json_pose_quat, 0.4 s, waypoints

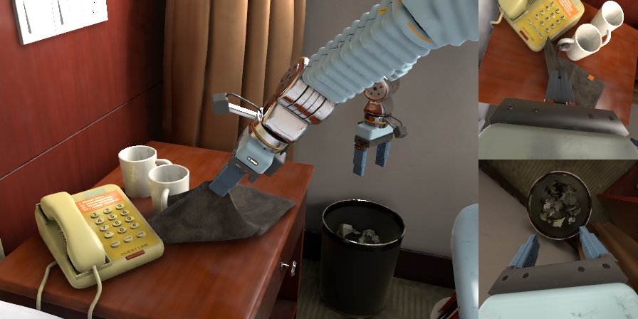R 381 -472 440, 0 -1 -100, 58 82 -1, 80. L 601 73 630, 60 -5 -80, 8 -99 13, 3. Camera 364 702 1007, 28 -85 -44, -95 -32 1
{"right": {"position": [0.381, -0.472, 0.440], "rotation": [0.001, -0.303, -0.953, 0.003], "gripper": 0.080}, "left": {"position": [0.601, 0.073, 0.630], "rotation": [0.048, 0.946, 0.059, 0.316], "gripper": 0.003}}

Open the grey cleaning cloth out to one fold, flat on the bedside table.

{"right": {"gripper": 0.079}, "left": {"position": [0.578, 0.113, 0.576], "rotation": [0.096, 0.922, 0.290, 0.238], "gripper": 0.001}}
